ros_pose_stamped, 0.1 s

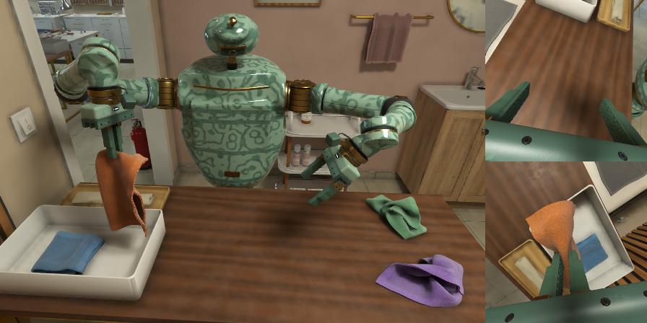R 515 -243 321, 13 0 -99, 93 -34 12, 10. L 482 233 214, 0 -67 -74, -99 -8 7, 100. Base. Camera 1153 99 686, -86 -5 -51, -6 100 0
right_pose: {position: {x: 0.5150, y: -0.2428, z: 0.3213}, orientation: {x: 0.818, y: 0.571, z: 0.055, w: 0.037}}
right_gripper: {position: 0.0100}
left_pose: {position: {x: 0.4820, y: 0.2334, z: 0.2143}, orientation: {x: 0.693, y: -0.625, z: 0.241, w: 0.265}}
left_gripper: {position: 0.1005}
base: {forward: 0.0000, left: 0.0000, turn_left: 0.000}

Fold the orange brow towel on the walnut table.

right_pose: {position: {x: 0.5077, y: -0.2530, z: 0.3168}, orientation: {x: 0.776, y: 0.627, z: 0.053, w: 0.041}}
right_gripper: {position: 0.0061}
left_pose: {position: {x: 0.4822, y: 0.2333, z: 0.2142}, orientation: {x: 0.694, y: -0.625, z: 0.241, w: 0.265}}
base: {forward: 0.0000, left: -0.0001, turn_left: 0.000}
